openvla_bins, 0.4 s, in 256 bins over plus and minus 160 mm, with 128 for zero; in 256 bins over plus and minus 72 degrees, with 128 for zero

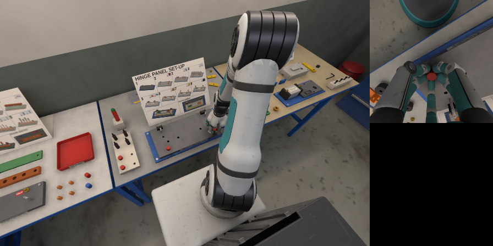R 168 36 920, 0 57 82, -50 -71 49, 22, tips 0 -18 146, 18 -6 147, 11 16 147, -12 16 146, -18 -6 147. Base. Head -23 55. Camera 825, 0 -57 -82

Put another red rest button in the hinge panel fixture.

127 125 122 128 128 128 54 128 125 128 131 127 128 129 130 128 127 130 128 125 127 128 128 128 128 128 128
